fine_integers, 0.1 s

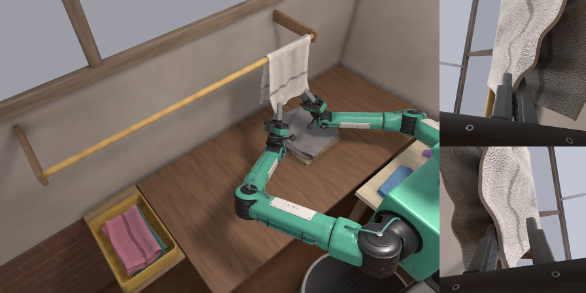R 723 -146 339, 40 46 80, -89 -3 46, 32. L 712 10 353, 43 -42 80, 89 2 -46, 3. Base. Camera 25 755 1258, 55 -35 -76, -58 -82 -4
72251,-14605,33921,29,7325,16478,3193,71154,964,35286,-384,7178,-15906,319,0,0,0

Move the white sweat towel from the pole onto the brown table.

71418,-14579,33713,8,7311,16484,3193,70346,952,35395,-359,7160,-15910,0,3,-22,0
